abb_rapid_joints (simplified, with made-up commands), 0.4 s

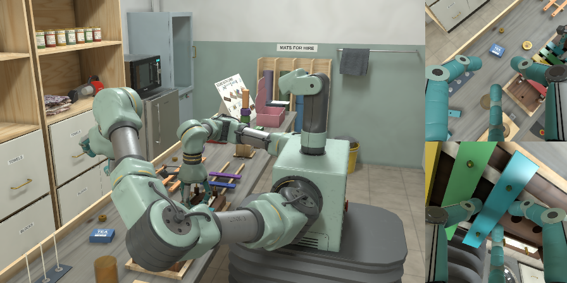R joints 92 25 -78 119 -125 122 -38, 395 -65 63, 0 3 -100, 1 -100 -3, 37, tips 0 -29 147, 20 14 145, -20 14 145. L joints 119 64 -78 106 -94 88 -81, 492 250 326, 53 -53 -67, -38 -85 37, 43, tips 0 30 147, 26 -15 146, -25 -15 147. Torso joints 253. Base. Camera -67 1060 665, 31 -90 -30, -94 -33 -1
T_ROB_R: MoveAbsJ [92.0,25.5,-77.9,119.2,-124.7,122.2,-38.1], v10, fine, tool0;
T_ROB_R: g_MoveTo 36.8;
T_ROB_R: Set_thumb [0.0,-29.1,146.7];
T_ROB_R: Set_index [20.5,14.4,144.8];
T_ROB_R: Set_middle [-20.4,14.3,145.2];
T_ROB_L: MoveAbsJ [119.4,64.2,-77.5,105.9,-94.3,88.5,-80.8], v10, fine, tool0;
T_ROB_L: g_MoveTo 43.5;
T_ROB_L: Set_thumb [0.0,30.1,146.8];
T_ROB_L: Set_index [25.5,-14.9,146.4];
T_ROB_L: Set_middle [-25.5,-15.0,146.7];
Set_torso [253.2];
Set_base [0.0,0.0,0.0];

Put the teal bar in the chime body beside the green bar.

T_ROB_R: MoveAbsJ [95.3,26.0,-76.4,118.4,-121.9,124.1,-39.7], v40, fine, tool0;
T_ROB_R: g_MoveTo 38.6;
T_ROB_R: Set_thumb [0.0,-31.2,146.7];
T_ROB_R: Set_index [20.4,14.4,144.7];
T_ROB_R: Set_middle [-20.3,14.2,145.1];
T_ROB_L: g_MoveTo 43.8;
T_ROB_L: Set_thumb [0.0,30.2,146.8];
T_ROB_L: Set_index [25.5,-15.4,146.8];
T_ROB_L: Set_middle [-25.7,-15.2,146.8];
Set_base [0.1,0.1,0.0];
